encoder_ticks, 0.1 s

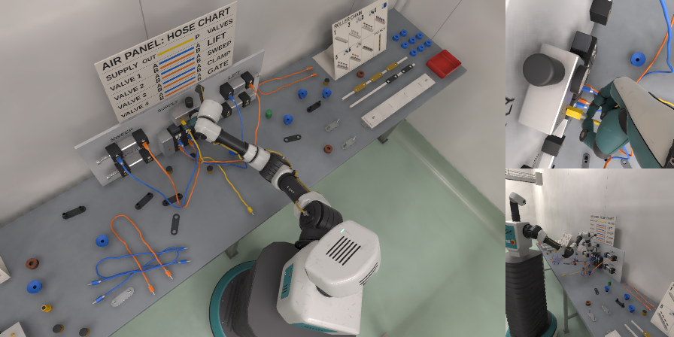R joints 30 44 89 35 -101 142, 525 -518 1098, 72 24 -65, -45 -54 -71, 0, tips 18 35 107, 19 50 108, 6 45 63, -10 43 56, -22 42 51. Torso joints 462. Base. Camera 245 167 2301, -1 -44 -90, -97 -21 11
2385,2543,3061,2451,901,3667,0,18,35,107,19,50,108,6,45,63,-10,43,56,-22,42,51,462,0,0,2048

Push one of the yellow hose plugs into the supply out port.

2403,2537,3035,2438,907,3651,0,19,49,99,23,36,97,6,45,63,-10,43,55,-22,42,51,462,0,0,2048
